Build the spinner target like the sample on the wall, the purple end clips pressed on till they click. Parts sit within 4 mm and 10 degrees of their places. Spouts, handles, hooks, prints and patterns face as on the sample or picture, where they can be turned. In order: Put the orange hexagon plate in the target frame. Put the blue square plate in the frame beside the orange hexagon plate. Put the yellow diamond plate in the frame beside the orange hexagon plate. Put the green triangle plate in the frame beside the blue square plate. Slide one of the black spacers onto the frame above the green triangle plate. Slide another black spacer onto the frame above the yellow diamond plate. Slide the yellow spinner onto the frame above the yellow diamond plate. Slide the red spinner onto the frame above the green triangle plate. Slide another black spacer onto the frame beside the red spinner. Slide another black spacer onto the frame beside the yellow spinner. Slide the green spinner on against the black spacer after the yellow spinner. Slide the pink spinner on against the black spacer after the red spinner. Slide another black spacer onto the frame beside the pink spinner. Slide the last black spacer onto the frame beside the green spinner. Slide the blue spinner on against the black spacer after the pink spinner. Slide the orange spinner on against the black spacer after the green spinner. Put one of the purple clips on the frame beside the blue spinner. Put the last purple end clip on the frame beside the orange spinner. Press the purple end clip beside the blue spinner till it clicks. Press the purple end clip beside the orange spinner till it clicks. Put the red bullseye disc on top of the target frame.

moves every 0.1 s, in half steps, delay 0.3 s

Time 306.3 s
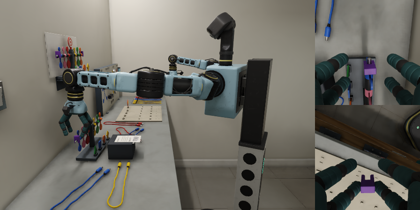C514 R525573670498600498543499410027t519479631i519522631m481516633r481485633e597531644 L418579461492600500401492508050t519533631i519467631m481467631r481533631e494529432

L589470589
L589480589e499488504
L589490591e496482509
L592496593e491484514
L594502592e486484521
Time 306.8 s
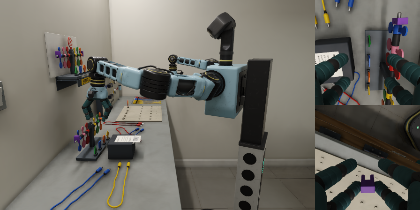C514 R525573670498600498543499410027t519479631i519522631m481516633r481485633e597531644 L436570480492600500401492508050t519533631i519467631m481467631r481533631e497528429

L592504593
L592506593
L589506589
L583504582
R502498498 L565504566
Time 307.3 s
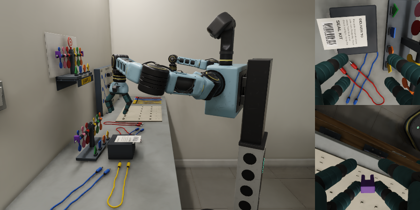C514 R525573670498600498543499410027t519479631i519522631m481516633r481485633e597531644 L456569500492600500401492508050t519533631i519467631m481467631r481533631e494525433

L547504545
L527502523
hold
L504500501
hold
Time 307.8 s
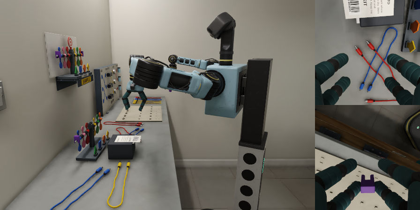C514 R525573671497600498543499410027t519479631i519522631m481516633r481485633e597531644 L470570516492600500401492508050t519533631i519467631m481467631r481533631e490521441

hold
hold
B500500505
B500499513
B500498523
B500498532
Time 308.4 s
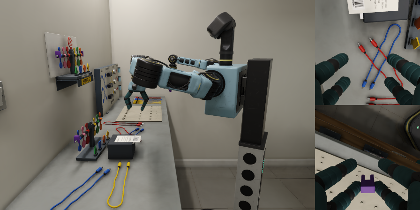C514 R525573670497600498543499410027t519479631i519522631m481516633r481485633e596531644 L471571516493600500401493508050t519533631i519467631m481467631r481533631e490521441

B500498540
B499498548
B499497556
B500496563
B500496568
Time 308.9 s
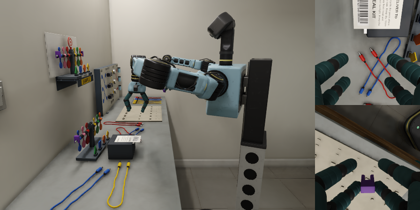C514 R509573663498600497553499415027t519479631i519522631m481516633r481485633e581531644 L472571504493600500400493496050t519533631i519467631m481467631r481533631e501521429

B500496573
B499496577
B499495580
B500495581
L504498499 B500495581
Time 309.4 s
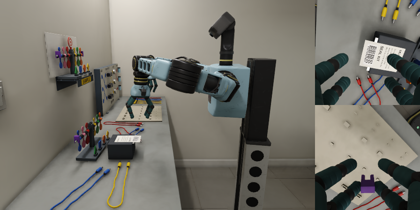C514 R475573639499600497572499431027t519479631i519522631m481516633r481485633e549531638 L480571476493600498404493472050t519533631i519467631m481467631r481533631e528521410

B500496580
B499496579
B499496576
B500496572
B500496567
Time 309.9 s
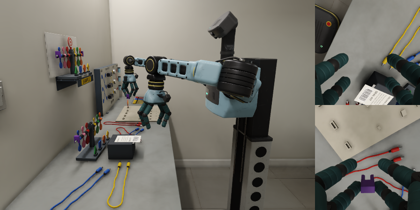C514 R445573600500600497590499456027t519479631i519522631m481516633r481485633e515531622 L499571446494600496417493444050t519533631i519467631m481467631r481533631e564521398

B500496562
B499497555
B499497547
B500498538
B500498530
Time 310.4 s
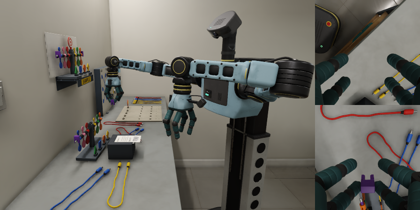C514 R430573561500600497598499480027t519479631i519522631m481516633r481485633e493531601 L521571426495600495434493425050t519533631i519467631m481467631r481533631e595521396

B500499521
B500499512
hold
hold
hold
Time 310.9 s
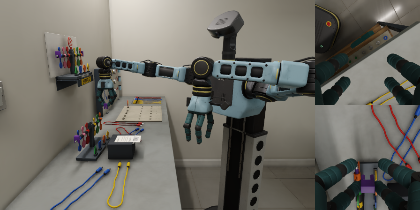C514 R426573543501600497600499492027t519479631i519522631m481516633r481485633e485531591 L533571419496600494444493418050t519533631i519467631m481467631r481533631e608521398

hold
hold
R492500502
R482504504
R474514504
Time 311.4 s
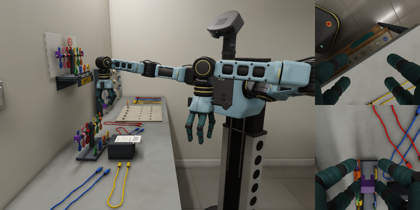C514 R426573542501600497600499492027t519479631i519522631m481516633r481485633e485531592 L533570419496600494444493418050t519533631i519467631m481467631r481533631e608521398

R472526502
R478540494
R488548490
R496542491
R501530494
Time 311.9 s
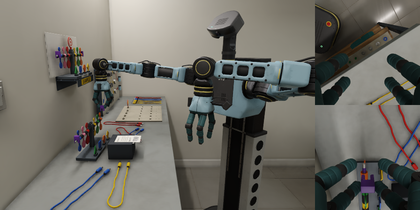C514 R421577543501600497600499492027t519479631i519522631m481516633r481485633e483532587 L533571419496600494444493418050t519533631i519467631m481467631r481533631e608521398

R503514495
hold
R502500500
hold
hold
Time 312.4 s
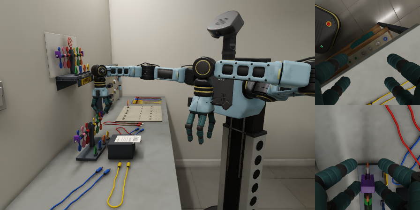C514 R420583541501600497600499492027t519479631i519522631m481516633r481485633e483534586 L533570419496600494444493418050t519533631i519467631m481467631r481533631e608521398

R502500502
R502504502
R502508502
R502512502
R502516500
R504516499
R504514499
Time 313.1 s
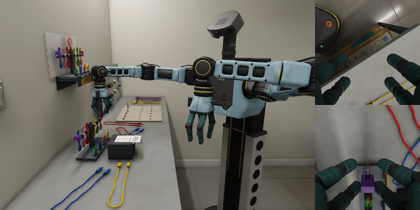C514 R420585541501600497600499492027t519479631i519522631m481516633r481485633e483535586 L533571419496600494444493418050t519533631i519467631m481467631r481533631e608521398

R502510500
hold
hold
R502500502
hold
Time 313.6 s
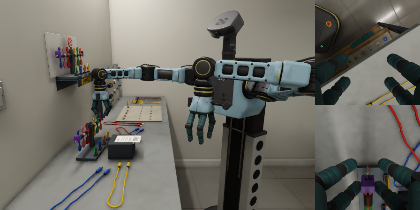C514 R420588540501600497600499492027t519479631i519522631m481516633r481485633e483536586 L533571419496600494444493418050t519533631i519467631m481467631r481533631e608521398

hold
Rm500493498r500507498
Rm500501500r500501500
Rt500498500i500502500m500502500r500498500
Rt500495500i500505500m500504500r500496500
Rt500492500i500508500m500513498r500487498
Rt500496500i500504500r500487498
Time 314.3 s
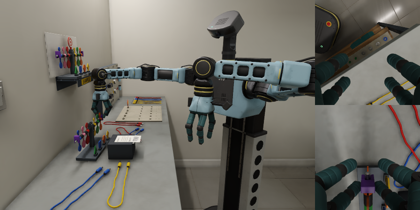C514 R420588540501600497600499492027t519479631i519522631m481517633r481484633e483536586 L533571419496600494444493418050t519533631i519467631m481467631r481533631e608521398

Rm500507498r500492498
hold
Rm500499499
Rm500499500r500501500
R502502502
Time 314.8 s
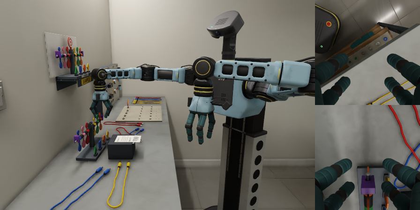C514 R420588541501600497600499492039t519472631i519528631m481528631r481472631e483536586 L533571419496600494444493418050t519533631i519467631m481467631r481533631e608521398

R502506502500500502500
R501518506503500505500
R498532511504500511500
R497552515505500513500
R499568513504500509500
R500574508503500505500
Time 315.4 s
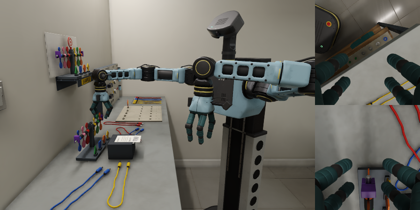C514 R420591541498600498600502492039t519473631i519528631m481527631r481473631e483537588 L533571419496600494444493418050t519533631i519467631m481467631r481533631e608521398

R501570504
R502556500
R502538498
R501526496
R499520494
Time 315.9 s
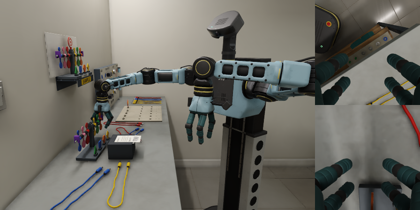C514 R419606543493600501599507492039t519473631i519528631m481527631r481473631e484542589 L533571419496600494444493418050t519533631i519467631m481467631r481533631e608521398

R499524494
R497526495
hold
R499526496
hold
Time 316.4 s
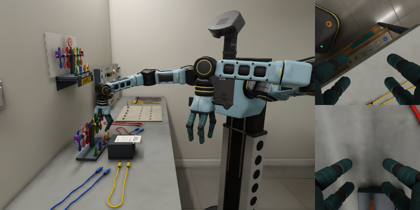C514 R419608542492600498599507492039t519473631i519528631m481527631r481473631e483543588 L534570419496600494444493418050t519533631i519467631m481467631r481533631e607521398

hold
hold
R500520500t500511500i500488500m500488500r500512500
R500516502
R501502504t500506500i500494500m500495500r500505500
R503486505t500509497i500485495m500485495r500515495
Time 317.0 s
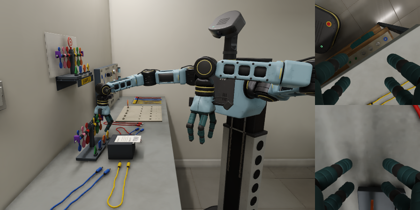C514 R419608542492600497599507492038t519473631i519527631m481527631r481473631e484543588 L534570419496600494444493418050t519533631i519467631m481467631r481533631e607521398

R503460505t500503500i500497500m500497500r500503500
R503432505t500510496i500484493m500483493r500517493
R505406505t500499502i500503502m500503502r500497502
R507396505t500506498i500490496m500490496r500510496
R508404507500494500500t500496502i500508503m500507503r500492503
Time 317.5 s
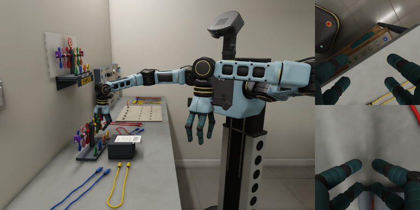C514 R418605542493600499599507492010t519486630i519512629m481512630r481488630e484541589 L532571418496600494444493417050t519533631i519467631m481467631r481533631e608522398

R506418509498488500500m500504501
R508450519496480499500t500495502i500508503r500491503
R513484530494472499500r500496501
R517512539493464497500m500500499
R518524545492462500500m500499500
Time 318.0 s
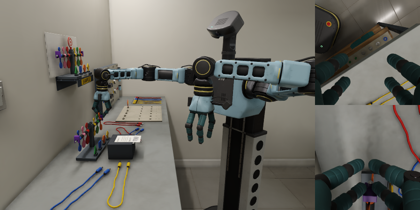C514 R419585545493600499600507497010t519486630i519513630m481515631r481487630e485535592 L533570419496600494444493418050t519533631i519467631m481467631r481533631e608521398

R516528544492462500500
R515526540494466499500
R513520530496472499500
R510512520496480499500
R506506511
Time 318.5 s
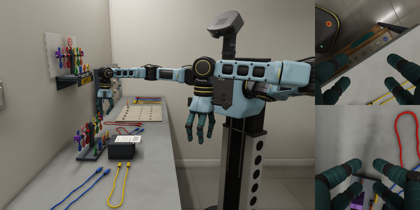C514 R422588553494600492597507523014t519485631i519515631m481515631r481485631e489537601 L533570419496600494444493418050t519533631i519467631m481467631r481533631e608521398

hold
hold
hold
hold
hold
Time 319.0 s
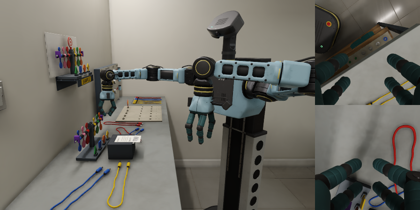C514 R423591557496599489594507534014t519485631i519515631m481515631r481485631e491538603 L533570419496600494444493418050t519533631i519467631m481467631r481533631e608521398

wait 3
B499498499
B497491494
B494480487
B490469480
B487461474
B484453469
B482447465
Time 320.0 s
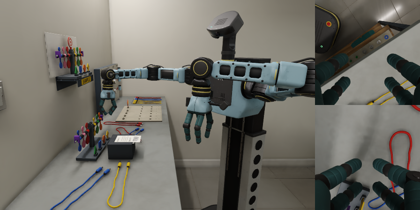C514 R423590565496599490595507531014t519485631i519515631m481515631r481485631e492538615 L529571425496600495442493419050t519533631i519467631m481467631r481533631e601521405

B480442463
R502498500 B479440461
B478439459
B478440459
B480442462
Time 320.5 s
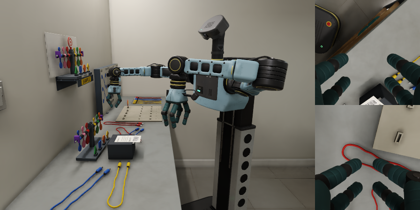C514 R425591616495599490598507519014t519485631i519515631m481515631r481485631e499538658 L512571464495600495432493427050t519533631i519467631m481467631r481533631e581521436

B482447465
B484453469
B486461474
B490469480
B493479486
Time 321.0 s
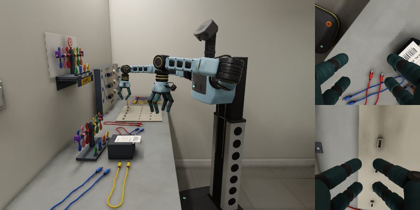C514 R434591673493599490600507505014t519485631i519515631m481515631r481485631e514538701 L499570509495600495422493438050t519533631i519467631m481467631r481533631e563522470

B496489493
hold
hold
hold
hold
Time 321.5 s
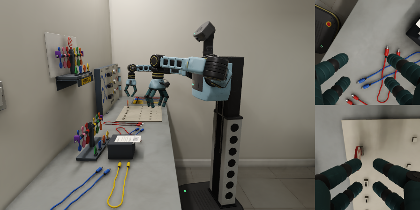C514 R440591694493599491600507499014t519485631i519515631m481515631r481485631e520538714 L496570527494600496419493442050t519533631i519467631m481467631r481533631e559522481

hold
hold
hold
hold
R497504503
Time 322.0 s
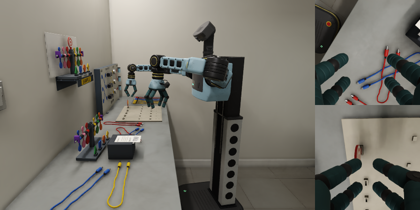C514 R440591693493599491600507499014t519485631i519515631m481515631r481485631e520538714 L496570527494600496419493442050t519533631i519467631m481467631r481533631e559521481

R490510508
R481518514
R475522518
R475522518
R481518514
